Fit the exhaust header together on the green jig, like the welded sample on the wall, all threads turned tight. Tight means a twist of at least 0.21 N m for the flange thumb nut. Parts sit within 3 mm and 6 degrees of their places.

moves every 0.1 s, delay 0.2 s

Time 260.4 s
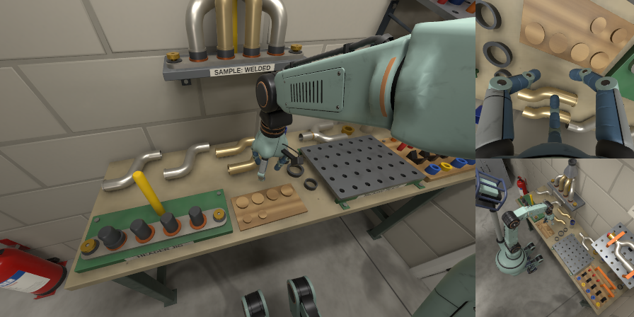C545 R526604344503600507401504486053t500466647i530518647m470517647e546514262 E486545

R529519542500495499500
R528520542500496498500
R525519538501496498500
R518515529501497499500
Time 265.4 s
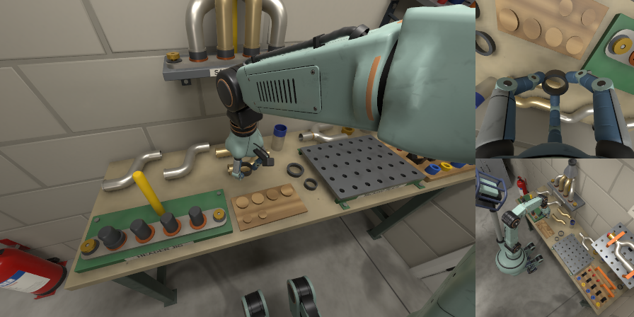C545 R502596331506599510400507493038t500474646i524514646m477514646e547512257 E486545

R459499462500503500500
R460500463500503500500
R459499463500503501500
R459499464499503500500
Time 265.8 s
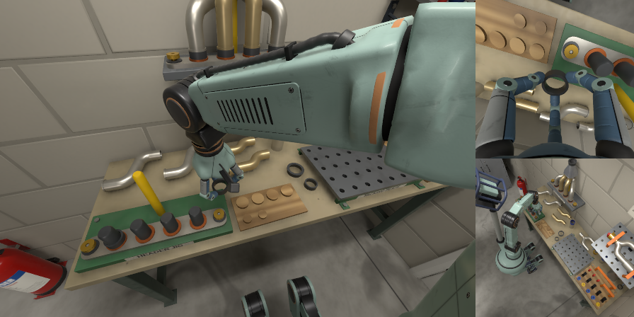C545 R484596315507599511400507498038t500474646i524514646m477514646e547512257 E486545

R458499465499503500500
R456499466500504501500
R455498469500505501500
R454497473499506500500
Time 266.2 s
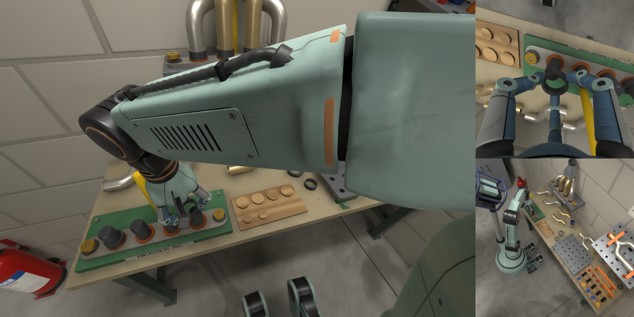C545 R466595299508599511400507504038t500474646i524514646m477514646e539514259 E486545

R452497484498509501500
R454498496497511502500
R463502509497511502500
R476508516497510502500
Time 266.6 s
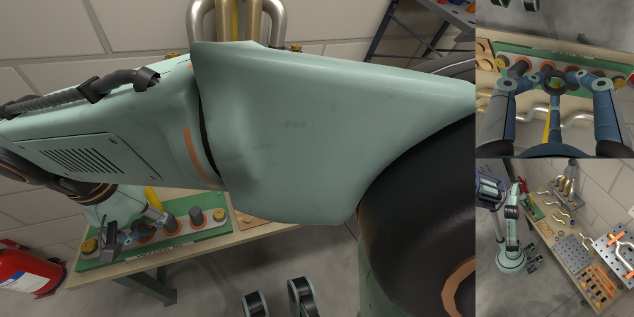C545 R446594292508599508402507517038t500474646i524514646m477514646e523519262 E486545

R489511512498506502500
R497510505
R500506501
R500502500
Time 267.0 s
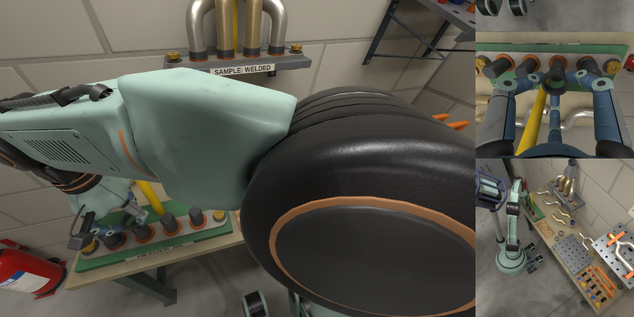C545 R439598296507600504404506526038t500474646i524514646m477514646e516523265 E486545

hold
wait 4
R500502500
R500504500499500500500
R500507500
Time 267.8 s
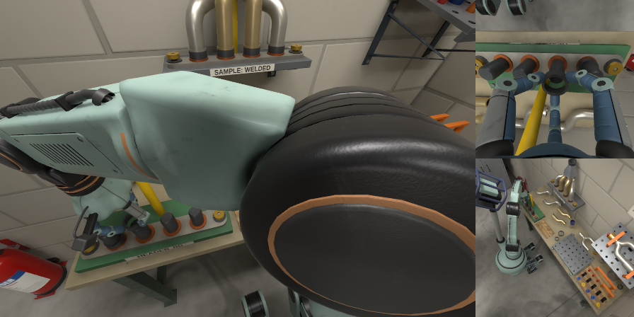C545 R439598296507600505404505526038t500474646i524514646m477514646e516523265 E486545

R500511500499500501500
R500515500
R500519501
R500523500
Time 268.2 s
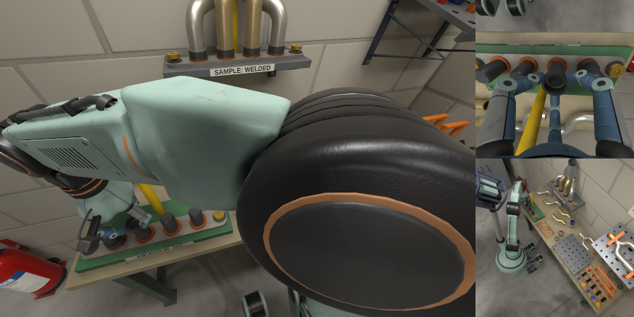C545 R439602296506600503404505526038t500474646i524514646m477514646e516524266 E486545

R500524500
R500519500
R500512500
R500505500
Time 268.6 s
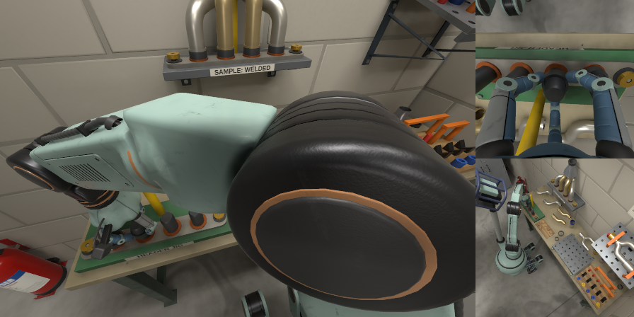C545 R439612296506600503404505526038t500474646i524514646m477514646e514525267 E486545

hold
hold
R500500500t500512495i486490493m515491493
Rt500504498i495497498m505497498
Rt500499500i501501500m499500500
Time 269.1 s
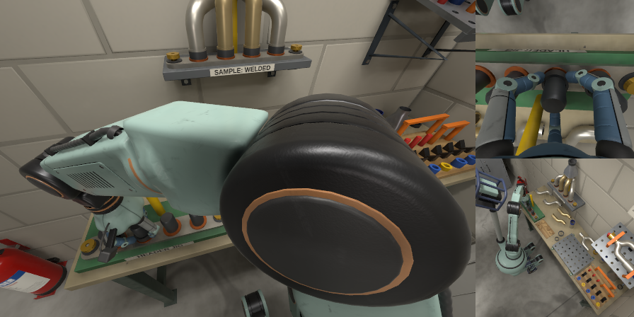C545 R439614296506600503404505526038t500474646i524514646m477514646e513525267 E486545

Rt500497500i502502500m497502500
Rt500495500i504502500m496502500
Rm497502500
Rt500497500i502501500m497502500
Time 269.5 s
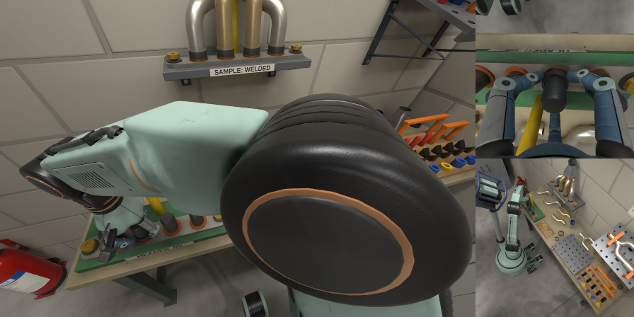C545 R439614296506600503404505526044t500470646i526516646m474515646e513525267 E486545

Rm498501500
Rt500499500
hold
Ri501500501
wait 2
R500495500t500498500i501501500m499500500
R500488500
